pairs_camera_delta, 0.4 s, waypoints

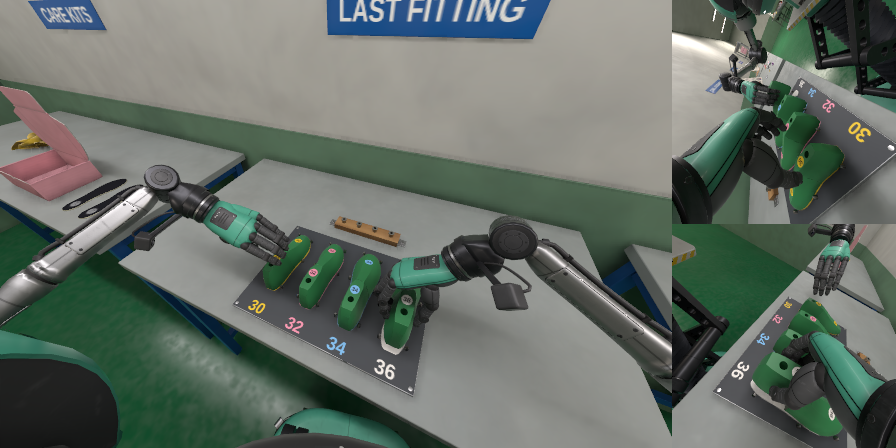R 121 168 416, -8 87 49, -94 -23 25, 38, tips 16 18 124, 22 71 126, 4 71 125, -12 70 122, -28 88 110. L -155 63 493, 40 50 76, -79 -23 57, 70, tips 15 -4 125, 21 -89 126, 4 -89 125, -12 -90 122, -27 -91 108. Base. Camera 1355, -1 -72 -69

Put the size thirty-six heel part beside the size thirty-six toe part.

R: position x=+1 y=+6 z=+7 rotation rx=+0.6 ry=+0.4 rz=-0.4 grip=-14 thumb thumb_x=+1 thumb_y=+31 thumb_z=-8 index index_x=-1 index_y=-17 index_z=-4 middle middle_x=+0 middle_y=-9 middle_z=-2 ring ring_x=+0 ring_y=-5 ring_z=-1 little little_x=+0 little_y=+1 little_z=-1 | L: position x=+0 y=+0 z=+0 rotation rx=-0.4 ry=+0.7 rz=+0.0 grip=-1 thumb thumb_x=+0 thumb_y=+0 thumb_z=+0 index index_x=+0 index_y=+0 index_z=+0 middle middle_x=+0 middle_y=+0 middle_z=+0 ring ring_x=+0 ring_y=+0 ring_z=+0 little little_x=+0 little_y=+0 little_z=+0 | base forward=+0 left=+0 turn_left=+0.0
